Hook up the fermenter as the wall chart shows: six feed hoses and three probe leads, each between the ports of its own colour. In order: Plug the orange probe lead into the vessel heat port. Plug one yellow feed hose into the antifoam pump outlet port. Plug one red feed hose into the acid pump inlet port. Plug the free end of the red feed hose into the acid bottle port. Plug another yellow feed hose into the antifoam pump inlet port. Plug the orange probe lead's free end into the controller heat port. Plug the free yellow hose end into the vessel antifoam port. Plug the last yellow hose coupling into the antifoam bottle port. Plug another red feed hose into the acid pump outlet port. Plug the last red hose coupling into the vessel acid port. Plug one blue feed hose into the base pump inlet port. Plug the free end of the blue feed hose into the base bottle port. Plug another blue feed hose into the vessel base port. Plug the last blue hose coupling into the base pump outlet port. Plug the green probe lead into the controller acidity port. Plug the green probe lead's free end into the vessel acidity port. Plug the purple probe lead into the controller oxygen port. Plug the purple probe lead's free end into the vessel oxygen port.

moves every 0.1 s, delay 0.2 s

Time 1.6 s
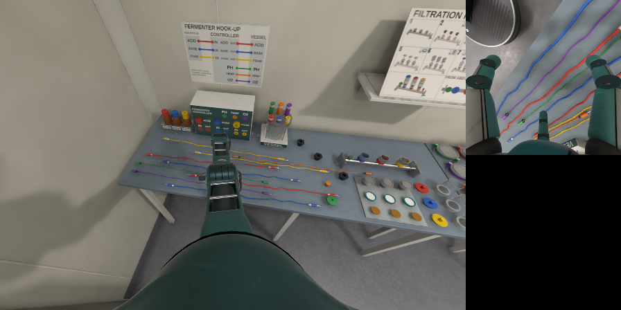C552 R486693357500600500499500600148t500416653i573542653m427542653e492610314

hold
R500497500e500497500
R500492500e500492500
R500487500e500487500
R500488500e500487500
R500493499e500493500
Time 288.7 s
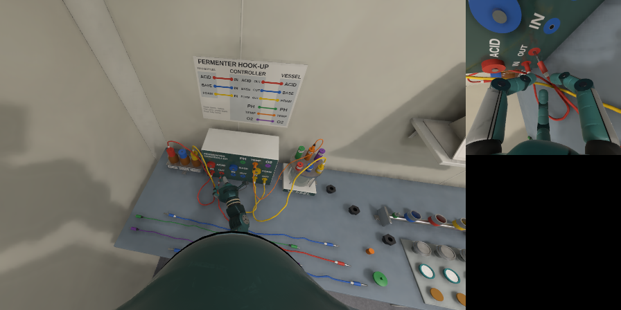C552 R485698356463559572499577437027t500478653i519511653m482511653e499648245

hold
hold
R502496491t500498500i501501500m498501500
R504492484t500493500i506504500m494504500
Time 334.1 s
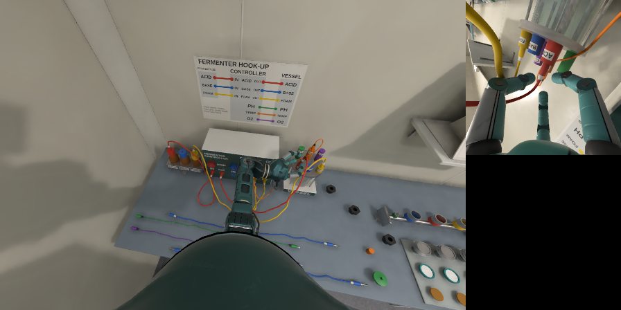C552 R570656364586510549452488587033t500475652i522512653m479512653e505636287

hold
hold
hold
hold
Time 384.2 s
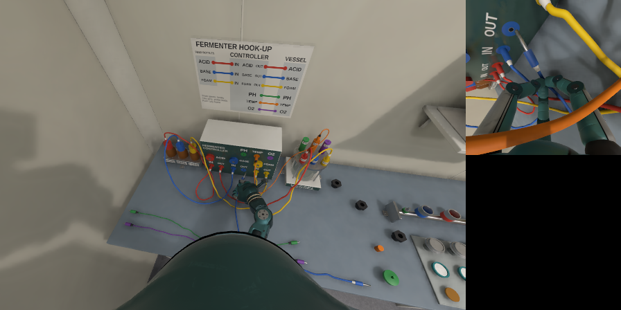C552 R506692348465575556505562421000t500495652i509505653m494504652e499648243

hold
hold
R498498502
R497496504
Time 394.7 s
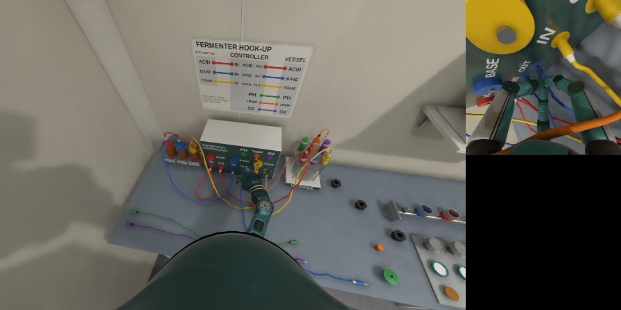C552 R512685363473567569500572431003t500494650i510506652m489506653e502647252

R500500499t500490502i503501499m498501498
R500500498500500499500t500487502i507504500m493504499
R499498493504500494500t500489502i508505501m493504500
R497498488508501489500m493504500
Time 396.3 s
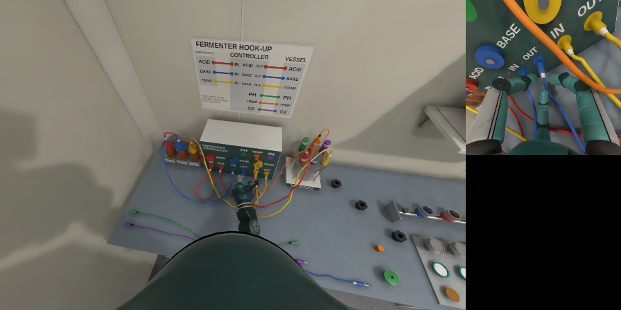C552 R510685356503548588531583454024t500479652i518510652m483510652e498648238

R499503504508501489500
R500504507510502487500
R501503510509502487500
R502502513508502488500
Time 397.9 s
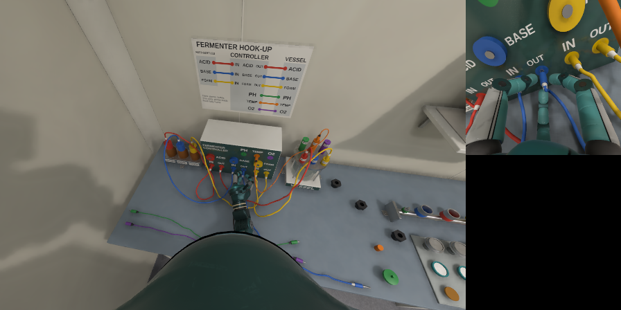C552 R511687364517527595553579468023t500479652i518510652m484509651e501648251

R497500491m497502498
Rm502499497
R499499498
R501500504
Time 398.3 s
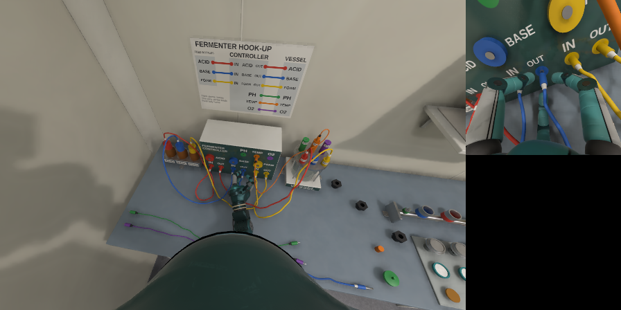C552 R511687361517527595553579468037t500474652i522513652m475515654e500648248

R503501508
R503501509
R502500506
hold
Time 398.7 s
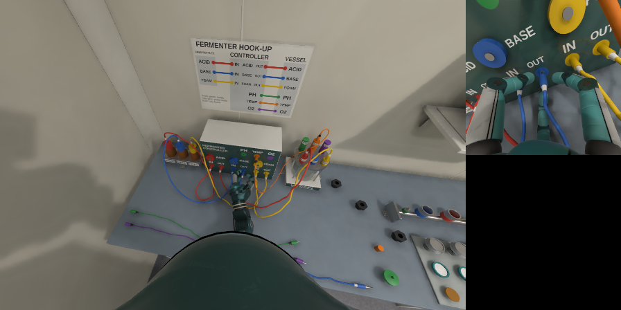C552 R511687364517526595553579469036t500474652i523513652m477513652e500647250

hold
hold
hold
R500501500t500505500i496498500m504498500
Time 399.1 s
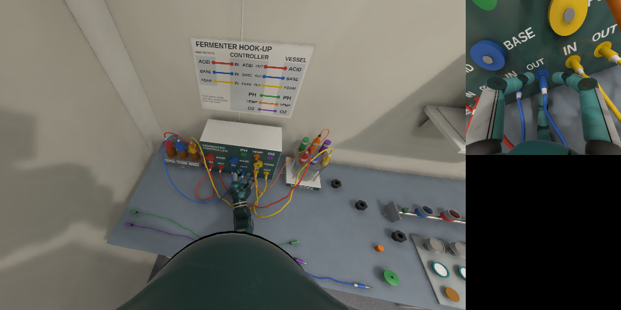C552 R512687365517526595553579469036t500474652i523513652m477513652e501647252

hold
Rt500505500m504498500
Rt500505500i495497500m506497500
Rt500504500m504498500
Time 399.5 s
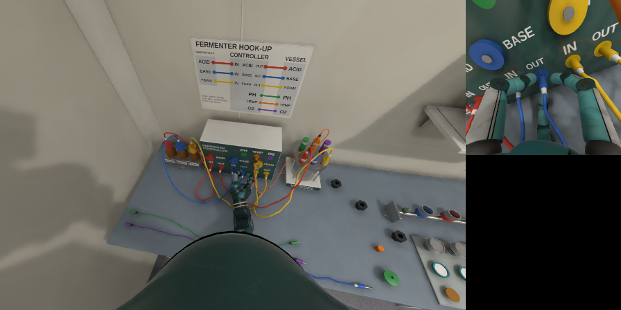C552 R512687365517526595553579469029t500478652i520511652m480512652e501647252

Rt500505500i496498500m504498500
Rt500505500i496498500m504497500
Ri496498500m504498500
R500500500t500505498i493496497m507496497
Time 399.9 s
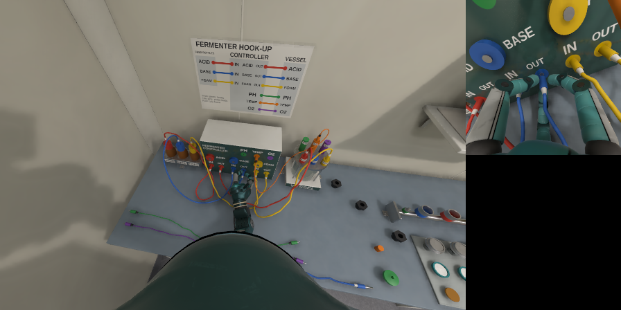C552 R512687365517526595553579469018t500484652i515509652m484509652e501647252

Rt500512494i484491491m516491491
Rt500514493i483490490m517490490
Ri484491490m517490490
Rt500514493i483490490
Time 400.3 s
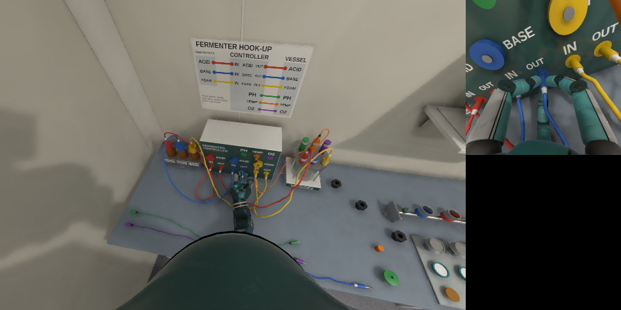C552 R512687365517526595553579469009t500487652i511506651m489507651e501647252

Rt500513493i484491490
Rt500510495i487493493m513493493
Ri488493493m512493493
R500500500t500512494i486492491m514492491
R501499502t500517491i480488486m520488486
R501499505i479488486m521488486
R501498507t500518489i478487484m522487484
R502498508t500520488i475486482m525485482
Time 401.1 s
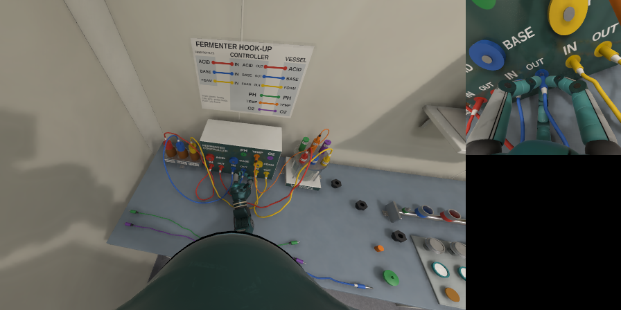C552 R512687365517526595553579469008t500488651i511506651m489506651e501647252

R501498509t500522486i472484478m528484478
R501499510t500523485i471483477m529483477
R502500511
R503500511t500523486
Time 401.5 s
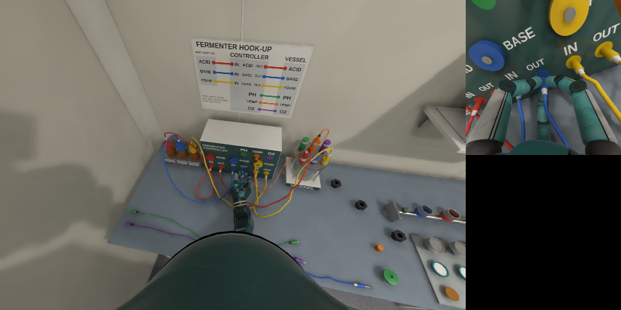C552 R512687366517527595553579469008t500488651i510506651m489506651e501647254

R504500511
R504499512
R503499512
R502499512
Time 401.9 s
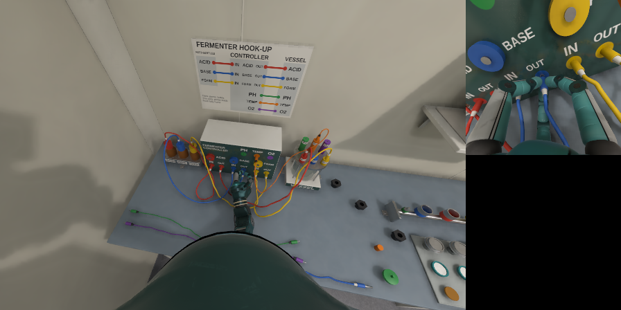C552 R512687367516526595553579469007t500489651i510506651m489506651e502647255

hold
hold
hold
hold
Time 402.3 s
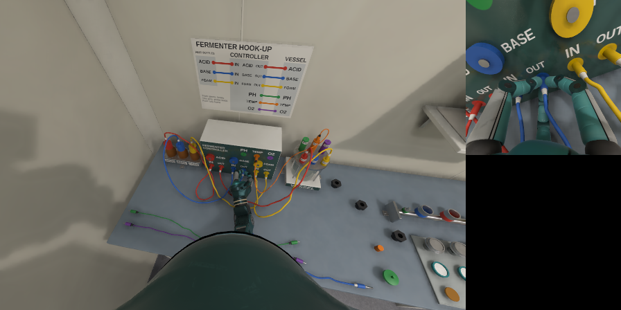C552 R512687368517526595553579469007t500489651i510506651m489506651e501647255

R502498508
R502498509
R502499510
R502499511
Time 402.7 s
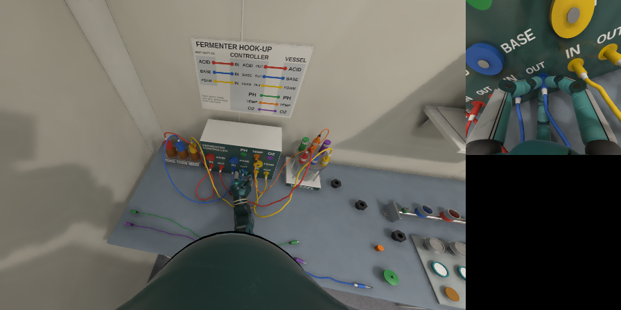C552 R512687369517527595553579469007t500489651i510506651m489506651e502647256

hold
hold
R502499506
R501499503
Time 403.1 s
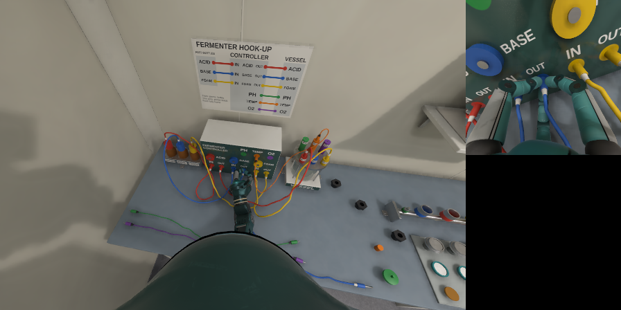C552 R512687369517527595553579469007t500489651i510506651m489506651e502647258

R500499500
R500499497
R500499496t500521487i474485480m527485480
Rt500517491i478487485m522487485
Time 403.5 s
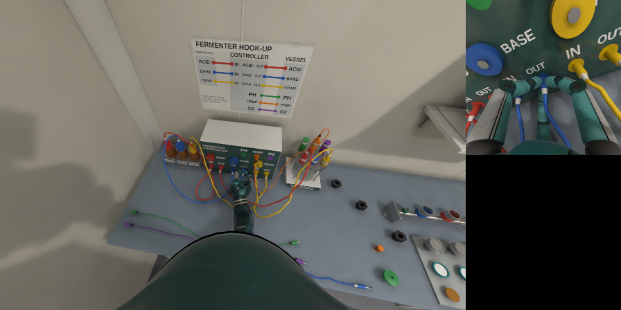C552 R512687368517526595553579469008t500488651i510506651m489506651e502647255

Rt500520489i475486482m525485482
Rt500522486i473484478m528484478
Rt500523485i472484477m529483477
R500499499t500515490i480488485m521488484
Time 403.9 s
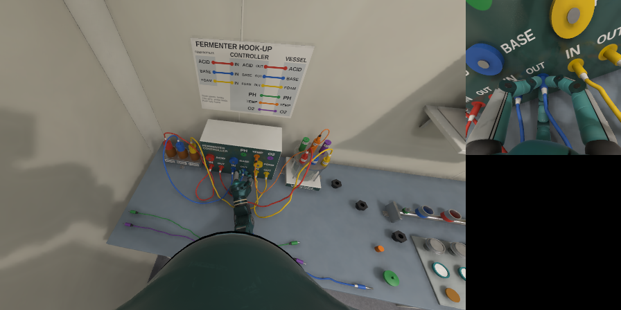C552 R512687367517526595553579469008t500488651i510506651m489506651e501647254

Rt500504497i493496495m508495495
R499498494t500490501i508505501m493504501
R498496488t500487501i512507501m489506501
R497492480t500486502i513508502m489507501
R496489476t500494501i507504501m491505500
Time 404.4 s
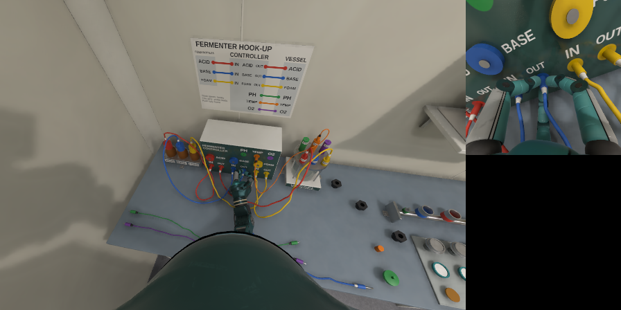C552 R512687366517526595553579469016t500483651i513508651m485508652e501647254

R493483473i502501501m494503500
R491479472500500500500t500501500
R493486478i499499500m501499498
Rm504498499
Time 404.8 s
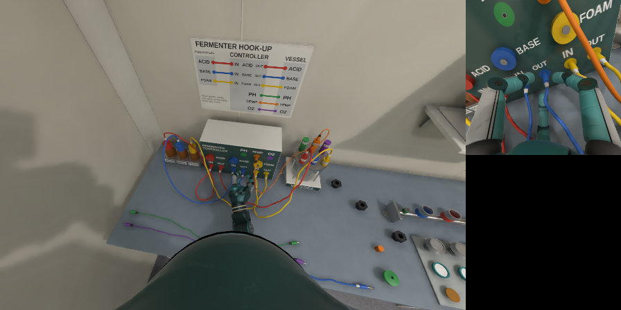C552 R510682358517526595553579469039t500474653i523513652m473515654e499648241

R499499498m504498500
Rm504498500
hold
hold
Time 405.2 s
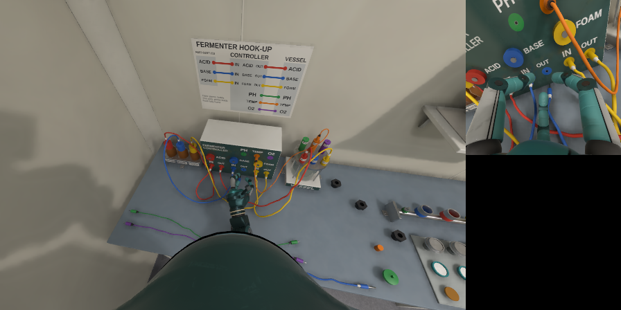C552 R509678354517526595553579469035t500475652i522513653m476514653e498647236

hold
R500499500
hold
hold
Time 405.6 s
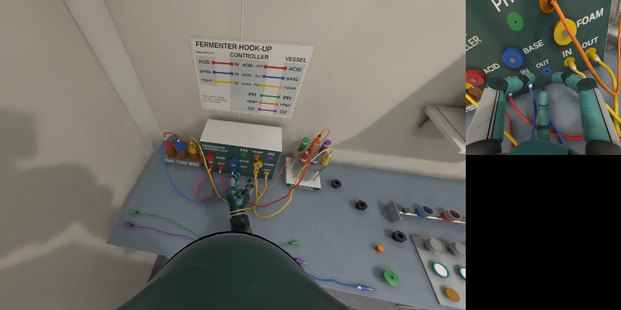C552 R509678353517526595553579469034t500475652i522513653m478513652e498647235

hold
hold
R500500499
hold
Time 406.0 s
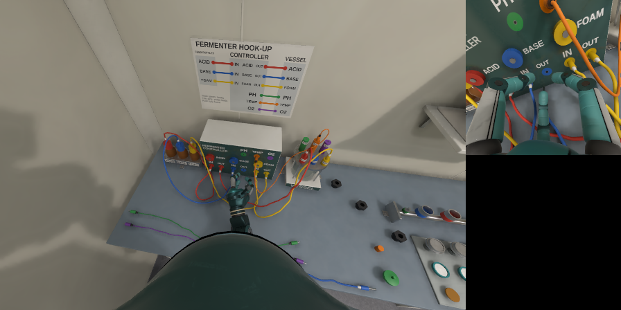C552 R509678354517526595553579469034t500475652i522513653m478513652e497647235

R499496498
R497489495
R495481491
R493474488
